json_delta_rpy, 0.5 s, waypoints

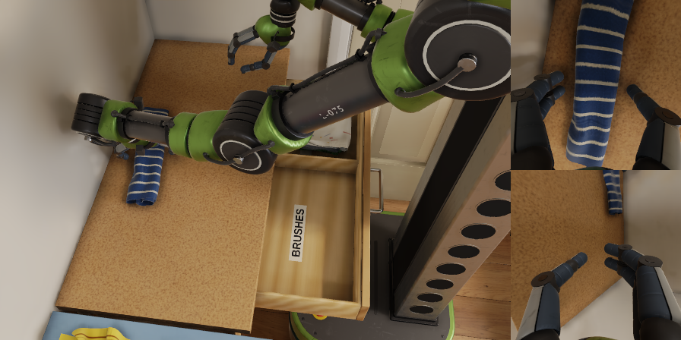R 417 -244 866, 70 25 -67, 69 0 72, 24, tips 0 -21 146, 12 20 147, -12 20 146. L 602 -15 785, 15 -32 -94, -98 -20 -9, 91, tips 0 55 145, 12 -53 147, -12 -53 147. Base. Camera 233 633 1697, 10 -56 -82, -99 -14 -3

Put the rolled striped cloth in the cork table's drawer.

{"right": {"position": {"x": 0.1, "y": 0.0, "z": -0.1}, "thumb": {"thumb_x": 0.0, "thumb_y": -0.4, "thumb_z": -0.2}, "index": {"index_x": 0.0, "index_y": 0.6, "index_z": 0.1}, "middle": {"middle_x": 0.0, "middle_y": -0.1, "middle_z": 0.0}}, "left": {"position": {"x": 0.1, "y": 0.1, "z": -3.9}, "grip": 0.73, "thumb": {"thumb_x": 0.0, "thumb_y": 0.3, "thumb_z": 0.0}, "index": {"index_x": 0.0, "index_y": -0.1, "index_z": -0.1}, "middle": {"middle_x": 0.0, "middle_y": -0.2, "middle_z": -0.1}}}
